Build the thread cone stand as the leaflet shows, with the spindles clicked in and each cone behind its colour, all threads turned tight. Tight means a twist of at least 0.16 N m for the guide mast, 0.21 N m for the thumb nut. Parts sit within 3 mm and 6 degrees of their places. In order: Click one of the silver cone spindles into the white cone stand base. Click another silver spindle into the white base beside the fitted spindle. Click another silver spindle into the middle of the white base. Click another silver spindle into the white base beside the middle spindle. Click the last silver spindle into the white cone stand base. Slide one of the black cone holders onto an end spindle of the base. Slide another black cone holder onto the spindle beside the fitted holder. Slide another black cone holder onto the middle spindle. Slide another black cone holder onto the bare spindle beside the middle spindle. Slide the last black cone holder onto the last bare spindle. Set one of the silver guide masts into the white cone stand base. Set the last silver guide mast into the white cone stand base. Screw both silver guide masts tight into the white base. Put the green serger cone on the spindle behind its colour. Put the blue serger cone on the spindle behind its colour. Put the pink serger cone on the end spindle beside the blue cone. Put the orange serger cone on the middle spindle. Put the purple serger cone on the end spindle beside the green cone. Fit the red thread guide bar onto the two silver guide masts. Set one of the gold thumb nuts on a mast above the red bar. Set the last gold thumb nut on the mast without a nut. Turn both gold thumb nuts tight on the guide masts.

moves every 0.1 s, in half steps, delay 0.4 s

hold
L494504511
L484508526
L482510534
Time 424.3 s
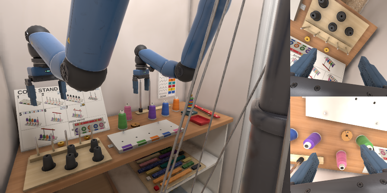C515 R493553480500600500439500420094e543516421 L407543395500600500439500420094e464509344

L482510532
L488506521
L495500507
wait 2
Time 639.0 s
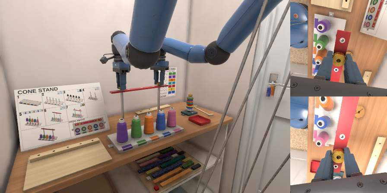C515 R519541473500600500434500575026e572498415 L469540442500600500467500594028e497498369

R500500500498608499500 L500502500500608500500
R500500500500602500511 L501502498500602500510
R500500500500564500500 L501502498500564500509
R500500500498522499500 L501502498500522500500
L500500500
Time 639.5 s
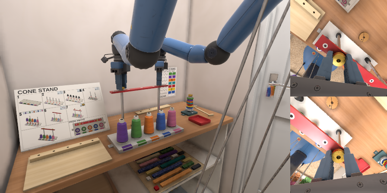C515 R519541473500600500530500595026e572498415 L469540442500600500564500577028e497498369

R500500500500492500500 L499498502500492500500
R501498498502454501500 L500498500500454500500
R501498498500412500500 L501498498500412500500
R501500498500394500500 L501500498500394500500
R500500500500392500500 L500500500500390500500
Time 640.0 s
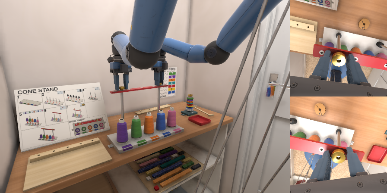C515 R519541474500600500554500584037e572497416 L469541442500600500582500557037e497498369

R500500500500390500500 L500500500500390500500
R500500500499390502500 L500498500500390500500
R500500500499390502500 L500500500500392500500
R500498500500390500500 L500500500500390500500
R500498500500390500500 L500498500500390500500
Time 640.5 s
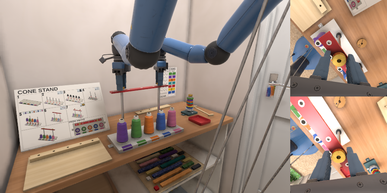C515 R519541473500600500464500593037e572498415 L469541442500600500502500600037e497498369

R501500498500390500500 L500498500500390500500
R501500498500392500500 L500500500500392500500
R500500500500390500500 L501500498500390500500
R500498500500390500500 L501500498500390500500
R500498500500392500500 L500500500500390500500
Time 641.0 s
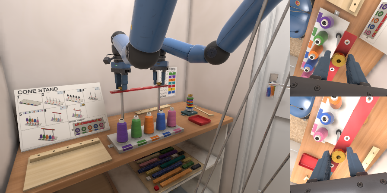C515 R519541473500600500401500516037e572497416 L469541442500600500415500552037e497498369

R500500500500390500500 L500498500500390500500
R500500500500390500500 L500498500500392500500
R500500500499390502500 L500500500500392500500
R501498498499390502500 L500500500500390500500
R501498498500392500500 L501500498500390500500
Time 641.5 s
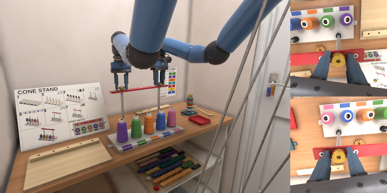C515 R519541473500600500436500423037e572497416 L469541442500600500412500453037e497498369

R500500500500390500500 L501500498500390500500
R500500500500390500500 L500500500500390500500
R500498500502390501500 L500498500500390500500
R500500500502390501500 L500498500502390501500
R500500500500390500500 L501500498502390501500
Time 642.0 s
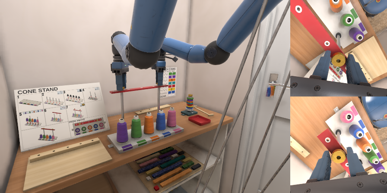C515 R519541473500600499533499406037e572497416 L469541442500600500495500400037e497498369

R501500498500392500500 L501500498500392500500
R501498498500392500463 L500498500500392500463
R500500500500390500500 L500498500500390500500
R500500500499398502500 L500500500500398500500
R500500500499436502500 L500500500500436500500
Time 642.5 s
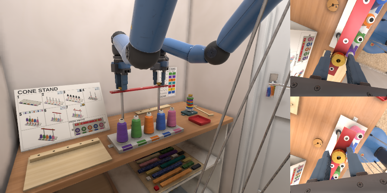C515 R519541473500600500598500481037e572498415 L469541442500600500584500445037e497498369

R500498500500478500500
L500500500500496500500
hold
hold
hold
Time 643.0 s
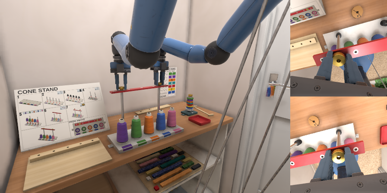C515 R519541473500600500587500548028e572497416 L469541442500600500599500512027e497498369

hold
hold
R501498498
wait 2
R499496497500546500500 L501500498502546501500
R499496497500592500500 L500500500500592500500
R500496500500608500500 L500500500500608500500
R500496500500608500500 L501498498500610500500
R501496498500610500500 L500498500500610500500
R499496497498610499500 L500498500501610498500
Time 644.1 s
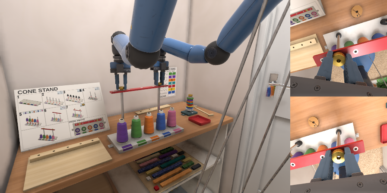C515 R519541473500600500597500526028e572498415 L469541442500600500599500488027e497498369

R499496497498610499500 L501498498501610498500
R501496498500610500500 L501498498500610500500
R501496498499610497500 L501498498500610500500
R500496500498610499500 L501498498500610500500
R499496497500610500500 L501498498500610500500
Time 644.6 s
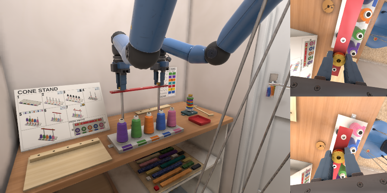C515 R519541473500600500572500431028e572498415 L469541442500600500541500409027e497498369

R499496497500610500500 L501498498500610500500
R500496500500608500500 L501498498500610500500
R500496500500610500500 L501498498500610500500
R500496500500610500500 L501498498500610500500
R500496500500610500500 L501498498500610500500
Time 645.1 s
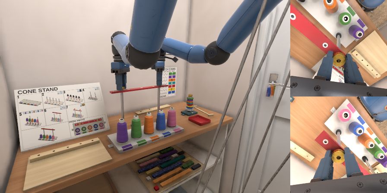C515 R519541473500600500476500403028e572498415 L469541442500600500442500419027e497498369

R500496500500610500500 L501498498500610500500
R500496500500610500500 L501498498500608500500
R500496500500610500500 L499498497500610500500
R501496498500610500500 L499498497500610500500
R501496498500610500500 L499498497500610500500
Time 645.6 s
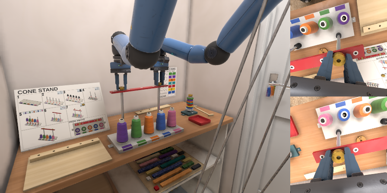C515 R519541473500600500404500471028e572498415 L469541442500600500400500509027e497498369

R500496500500610500500 L499498497500610500500
R500496500500610500500 L499498497500610500500
R501496498500610500500 L501498498500610500500
R501496498500610500500 L500498500500610500500
R501496498500610500500 L498498499500610500500
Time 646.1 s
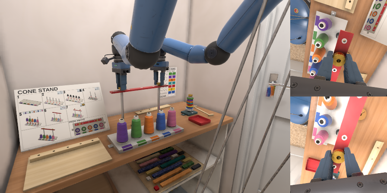C515 R519541473500600500426500567028e572498415 L469541442500600500457500590027e497498369

R501494498500610500500 L499498497500610500500
R501494498498602499510 L500498500500602500510
R499494497498564499500 L500496500500564500500
R499494497500522500500
R501496498 L501498498
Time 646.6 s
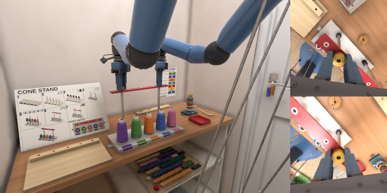C515 R519541473500600500521500598028e572498415 L469541442500600500556500583027e497498369

R503502499500492500500 L501500498500492500500
R500502500500454500500 L500500500500454500500
R500500500500412500500 L500500500500412500500
R500500500500394500500 L500500500500394500500
R501500498500392500500 L501500498500392500500
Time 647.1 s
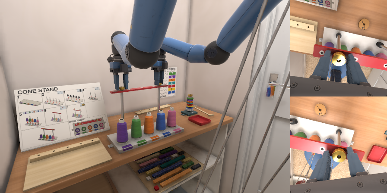C515 R519540473500600500555500583038e572498415 L469541442500600500583500556037e497498369

R501498498500390500500 L501498498500390500500
R500498500500390500500 L500498500500390500500
R500500500500390500500 L500500500500390500500
R500500500500390500500 L500500500500390500500
R500500500500390500500 L500500500500390500500
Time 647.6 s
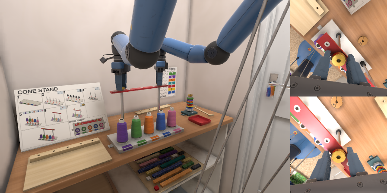C515 R519541473500600500474500597038e572498415 L469541442500600500512500599037e497498369

R500498500500390500500 L500498500500390500500
R501498498498390499500 L501498498500390500500
R501498498500390500500 L501498498500392500500
R500500500500390500500 L500500500500390500500
R500500500500392500500 L500500500500390500500
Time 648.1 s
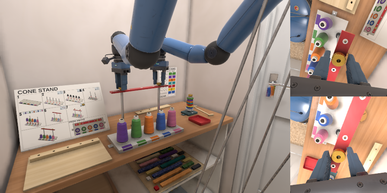C515 R519541473500600500404500527038e572498415 L469541442500600500421500561037e497498369

R500500500500392500500 L500500500500390500500
R500500500500390500500 L500500500500390500500
R500498500500390500500 L500498500500390500500
R500498500500390500500 L501498498500392500500
R501498498500390500500 L501500498500390500500
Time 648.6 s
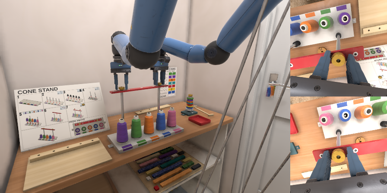C515 R519540473500600500428500431038e572498415 L469541442500600500407500463037e497498369

R501500498500390500500 L500500500500390500500
R500500500500390500500 L500498500500390500500
R500500500500390500500 L500498500500390500500
R500498500500390500500 L500500500502392501500
R500498500500390500500 L500500500502390501500
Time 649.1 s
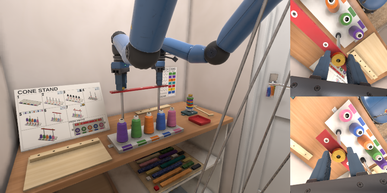C515 R519540473500600500523500403038e572498415 L469541442500600500485500401037e497498369

R500500500500390500500 L501500498500390500500
R501500498499392502462 L501498498501392498463
R501500498499392502500 L500498500500390500500
R500498500500398500500 L500500500500398500500
R500498500500436500500 L500500500500438500500
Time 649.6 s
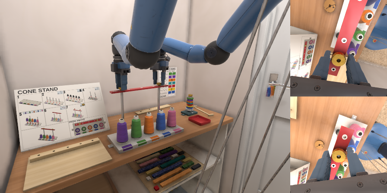C515 R519540473500600500596500471038e572497416 L469541442500600500578500437037e497498369

R500498500500478500500 L500500500500478500500
hold
hold
hold
hold
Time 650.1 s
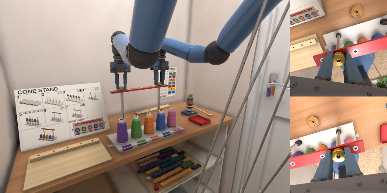C515 R519541473500600500588500548028e572497416 L469541442500600500599500511026e497498369

R500500500500546500500 L501500498500546500500
R500500500500592500500 L501500498500592500500
R500498500501608498500 L500500500500608500500
R500498500501610498500 L500500500500610500500
R500498500501610498500 L500500500500610500500
R500498500501610498500 L501500498500610500500
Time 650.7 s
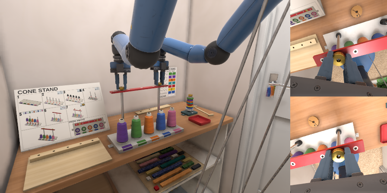C515 R519541473500600500596500526028e572498416 L469541442500600500599500488026e497498369

R500498500501610498500 L501500498500610500500
R500498500498610499500 L500500500500610500500
R501498498498610499500 L500500500500610500500
R501498498498610499500 L501500498500608500500
R501498498498610499500 L501500498500610500500
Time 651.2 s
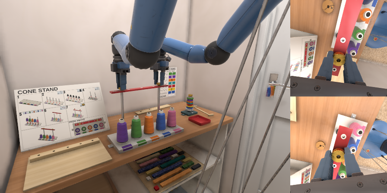C515 R519541473500600500572500431028e572498415 L469541442500600500541500409026e497498369

R501498498498608499500 L501500498500610500500
R501498498498610499500 L501500498500610500500
R501498498498610499500 L501500498500610500500
R501498498498610499500 L501500498500610500500
R501498498500610500500 L501500498500610500500
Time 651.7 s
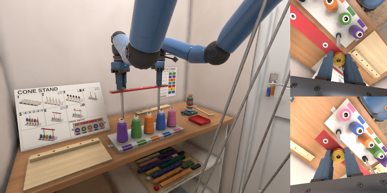C515 R519541473500600500477500403028e572498415 L469541442500600500442500418026e497498369

R501498498500610500500 L501500498500610500500
R501498498500610500500 L501500498500610500500
R499498497500610500500 L501498498500610500500
R499498497500610500500 L499498497500610500500
R499498497500610500500 L499498497500610500500
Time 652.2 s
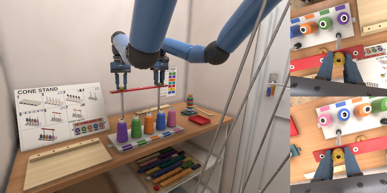C515 R519541473500600500404500470028e572498415 L469541442500600500400500508026e497498369

R499498497500610500500 L501498498500610500500
R499498497500610500500 L500498500500610500500
R499498497500610500500 L500498500500610500500
R498498499500610500500 L501498498500610500500
R498498499500610500500 L501498498500610500500
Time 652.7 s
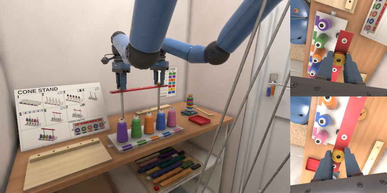C515 R519541473500600500426500567028e572498415 L469541442500600500457500590026e497498369

R498496499500610500500 L498498499500610500500
R498496499500602500510 L498498499500602500511
R498496499500564500500 L501498498500564500500
hold
L500498500500504500500
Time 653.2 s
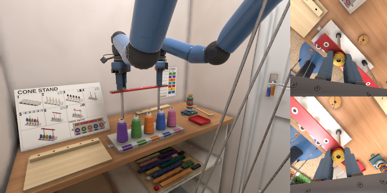C515 R519541473500600500521500598028e572498415 L469541442500600500556500583026e497498369

hold
hold
R502500501500492500500 L501500498500492500500
R502502501500454500500 L501500498500452500500
R501502498500414500500 L500500500500412500500
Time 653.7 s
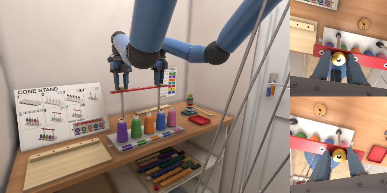C515 R519540473500600500556500583038e572498415 L469541442500600500583500555037e497498369

R501500498500394500500 L500500500500394500500
R501500498500390500500 L500500500500390500500
R500500500500390500500 L501500498500390500500
R500500500500390500500 L501500498500390500500
R500500500500390500500 L500502500500390500500
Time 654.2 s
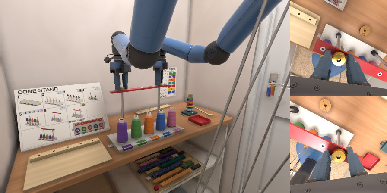C515 R519541473500600500515500599038e572498415 L469541442500600500551500586037e497498369

R500500500500390500500 L500502500500390500500
R500500500500390500500 L500500500500390500500
R501500498500390500500 L500500500500390500500
R501500498500390500500 L500500500500390500500
R500502500500390500500 L501500498500390500500
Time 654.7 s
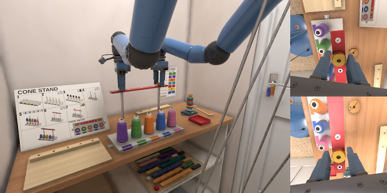C515 R519541473500600500422500563038e572498415 L469541442500600500451500587037e497498369

R500502500500390500500 L501500498500390500500
R500500500500398500492 L500500500500398500492
R501498498500436500500 L500500500500436500500
hold
R500500500
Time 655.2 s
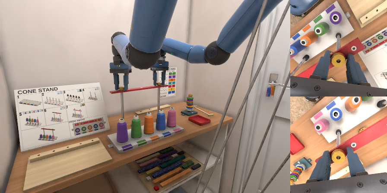C515 R519541473500600500406500465038e572498415 L469541442500600500400500502037e497498369

R500500500498500499492 L500500500500500500492
R500500500500500500492
R500500500500500500500
R500500500500500500492
R500498500500508500500 L500500500500508500492
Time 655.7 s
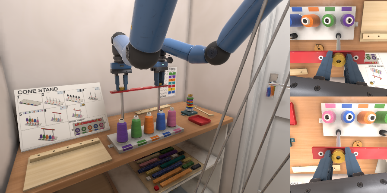C515 R519541473500600500427500432027e572497415 L469542442500600500407500464028e497498369

R501498498500546500492 L500498500500546500500
R500496500500588500500 L500496500500588500500
R500494500500606500500 L501494498500606500500
R501492498500610500500 L501492498500610500500
R501490498500610500500 L500492500500610500500
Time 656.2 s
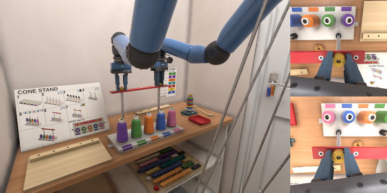C515 R519541473500600500422500437026e572498415 L469542442500600500404500471028e497498369

R501490498500610500500 L501492498500610500500
R501490498500610500500 L501492498500610500500
R499490497500610500500 L501492498500610500500
R499490497500610500500 L501490498500612500500
R501490498500610500500 L501490498500610500500
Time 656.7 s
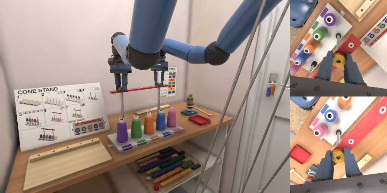C515 R519541473500600500405500531026e572498415 L469542442500600500424500564028e497498368

R501490498501612498500 L501490498500612500500
R501490498501614498500 L501492498502612501500
R499492497500614500500 L501494498502612501500
R501494498500606500492 L502496497500604500500
R501494498500568500500 L502496497500566500500
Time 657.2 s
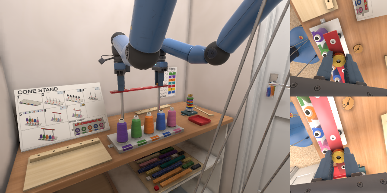C515 R519541473500600500477500597026e572498415 L469541442500600500516500599029e497498369

R501496498500526500492 L502498497500526500500
hold
hold
R501496498500502500492
hold
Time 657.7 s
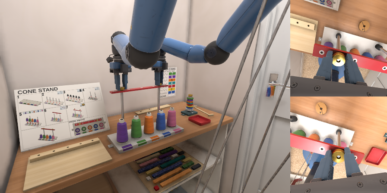C515 R519541473500600500555500583026e572497416 L469541443500600500582500557028e497498369

hold
hold
R501496498500502500516 L501498498500502500514
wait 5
R504500498 L502498497
R521500485 L513498480
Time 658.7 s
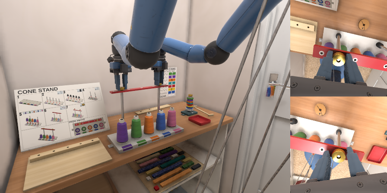C515 R519540473500600500556500583042e572497416 L469541442500600500583500556039e497498369

R541500471500496500518 L525500459500496500518
R561504458502484501500 L527504437502478501500
R570508451502468504500 L520508421503454502500
R567518452501442506500 L504514413502432504500
R559528457501422506500 L485522413502416504500
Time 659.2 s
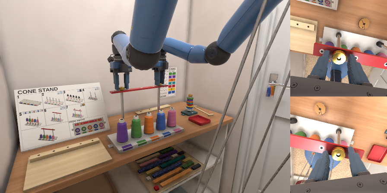C515 R522540471500600500556500583042e576501412 L471541439500600500583500556042e499501365

R556538459501410503500 L469530417500410500500
R557546460500406500500 L459534421499408497500
R562556460499406497500 L453536424498408496500
R565560460500406496500 L450536425498408496500
R562560460502408497500 L448534424499410497500
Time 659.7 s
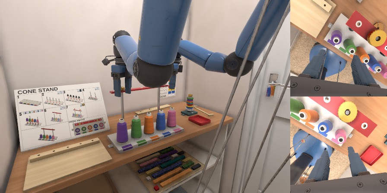C515 R539545459496600500509500600042e591510398 L472545417497600502539499592060e505510345

R558556463504412498500 L445534424501410498500
R546542472504430498500 L442534427500410500500
R528528482501454498500 L442534434500416500500
R511516493501478498500 L455526451500436500500
L469516470499458502500
